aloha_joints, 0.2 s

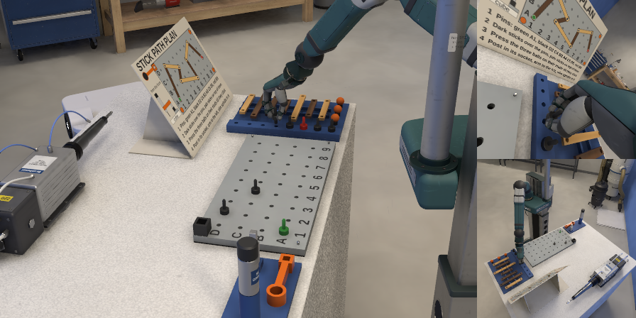R joints -43 55 84 4 0, 545 471 963, 0 0 -100, 73 68 1, 13, tips 16 33 123, 24 60 125, 6 61 125. Torso joints 768. Base. Camera -1160 471 1774, 87 6 -49, 5 -100 -4
[-0.749, 0.967, 1.461, 0.063, 0.000, 0.14, 0.016, 0.033, 0.123, 0.024, 0.060, 0.125, 0.006, 0.061, 0.125, 0.768, 0.000, 0.000, 0.000]

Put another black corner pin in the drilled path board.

[-0.782, 0.857, 1.576, 0.058, -0.002, 0.00, 0.017, 0.055, 0.115, 0.022, 0.049, 0.121, 0.006, 0.051, 0.120, 0.768, 0.000, 0.000, 0.000]
